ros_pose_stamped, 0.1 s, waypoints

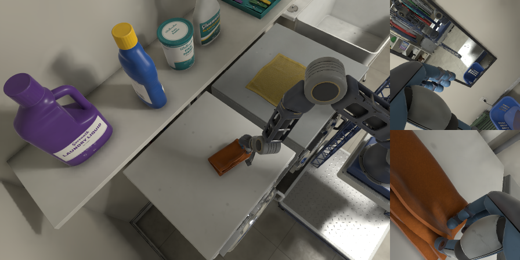R 408 -567 27, 2 10 -99, -19 -98 -10, 8, tips 13 25 104, 13 55 105, 5 36 62, -9 34 55. L 388 -51 776, 0 0 -100, -100 0 0, 81, tips 13 10 103, 18 -89 104, 3 -89 105, -11 -90 102. Camera 798 -367 1087, -27 -37 -89, -68 73 -10
right_pose: {position: {x: 0.4075, y: -0.5670, z: 0.0270}, orientation: {x: -0.994, y: 0.094, z: -0.004, w: 0.050}}
right_gripper: {position: 0.0078}
right_thumb: {thumb_x: 0.0132, thumb_y: 0.0252, thumb_z: 0.1043}
right_index: {index_x: 0.0130, index_y: 0.0551, index_z: 0.1052}
right_middle: {middle_x: 0.0049, middle_y: 0.0361, middle_z: 0.0619}
right_ring: {ring_x: -0.0087, ring_y: 0.0337, ring_z: 0.0551}
left_pose: {position: {x: 0.3877, y: -0.0508, z: 0.7761}, orientation: {x: 0.707, y: -0.707, z: -0.001, w: 0.000}}
left_gripper: {position: 0.0806}
left_thumb: {thumb_x: 0.0126, thumb_y: 0.0103, thumb_z: 0.1033}
left_index: {index_x: 0.0177, index_y: -0.0890, index_z: 0.1043}
left_middle: {middle_x: 0.0034, middle_y: -0.0895, middle_z: 0.1053}
left_ring: {ring_x: -0.0106, ring_y: -0.0901, ring_z: 0.1021}

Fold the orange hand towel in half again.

right_pose: {position: {x: 0.4076, y: -0.5668, z: 0.0268}, orientation: {x: -0.994, y: 0.094, z: -0.003, w: 0.047}}
right_gripper: {position: 0.0000}
right_thumb: {thumb_x: 0.0125, thumb_y: 0.0310, thumb_z: 0.1043}
right_index: {index_x: 0.0130, index_y: 0.0479, index_z: 0.1053}
right_middle: {middle_x: 0.0057, middle_y: 0.0362, middle_z: 0.0613}
right_ring: {ring_x: -0.0087, ring_y: 0.0333, ring_z: 0.0550}
left_pose: {position: {x: 0.3875, y: -0.0508, z: 0.7764}, orientation: {x: 0.707, y: -0.707, z: 0.000, w: 0.000}}
